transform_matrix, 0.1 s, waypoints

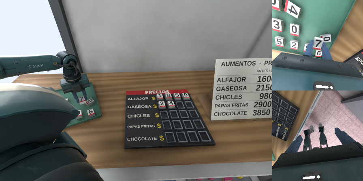R 396 -129 274, 0 0 -100, 0 -100 0, 110. L 280 561 61, 1 1 -100, 91 -40 1, 27. Base. Head 40 40. Camera 94 55 508, 59 49 -64, 64 -77 0
right matrix: 1.000 -0.002 0.000 0.396 -0.002 -1.000 0.001 -0.129 0.000 -0.001 -1.000 0.274; gripper: 0.110
left matrix: 0.404 0.915 0.015 0.280 0.915 -0.404 0.006 0.561 0.011 0.011 -1.000 0.061; gripper: 0.027
base: 0.000 0.000 0.000
head: 0.699 0.700

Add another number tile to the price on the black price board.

right matrix: 1.000 -0.002 0.000 0.396 -0.002 -1.000 0.001 -0.129 0.000 -0.001 -1.000 0.273
left matrix: 0.469 0.883 0.008 0.337 0.883 -0.469 0.001 0.494 0.004 0.007 -1.000 0.067; gripper: 0.000
base: 0.000 0.000 0.001
head: 0.692 0.699
